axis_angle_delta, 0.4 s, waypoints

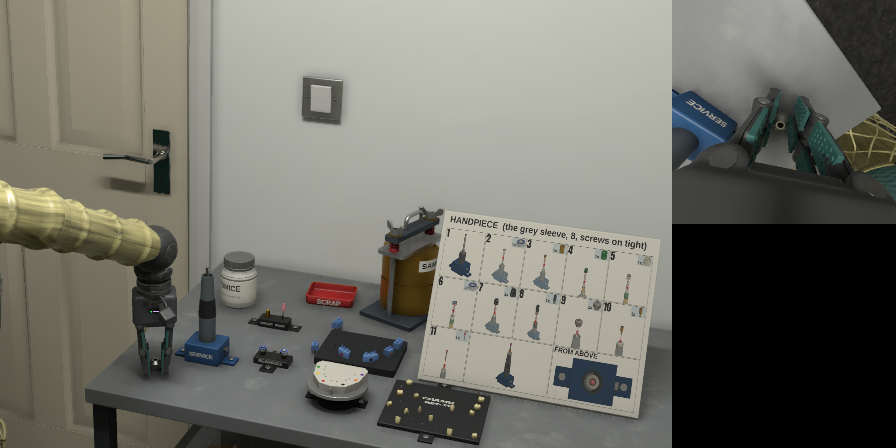R 526 -273 27, 0 0 -100, -100 -4 0, 21. Base. Camera 561 -1902 896, 17 93 -34, 99 -16 5

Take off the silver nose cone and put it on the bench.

position: 0.0 0.0 0.0; rotation: -0.58 0.00 0.82 0.1; gripper: 3.4
base: 0.0 0.0 0.0
